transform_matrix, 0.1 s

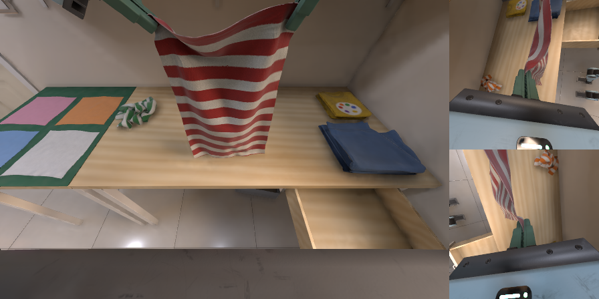R 523 -119 1244, 44 22 -87, 89 2 45, 2. L 526 132 1240, 36 -61 -70, -89 0 -45, 2. Base. Head 0 52. Camera 190 0 1305, 62 0 -78, 0 -100 0
right matrix: -0.118 0.890 0.440 0.523 0.976 0.023 0.216 -0.119 0.182 0.455 -0.872 1.244; gripper: 0.002
left matrix: -0.273 -0.894 0.356 0.526 -0.789 -0.003 -0.614 0.132 0.550 -0.449 -0.705 1.240; gripper: 0.002
base: 0.000 0.000 0.000
head: 0.000 0.899

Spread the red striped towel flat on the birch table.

right matrix: -0.102 0.910 0.403 0.496 0.977 0.015 0.212 -0.124 0.186 0.415 -0.890 1.243; gripper: 0.003
left matrix: -0.256 -0.912 0.319 0.500 -0.787 0.005 -0.617 0.135 0.561 -0.409 -0.720 1.239; gripper: 0.003
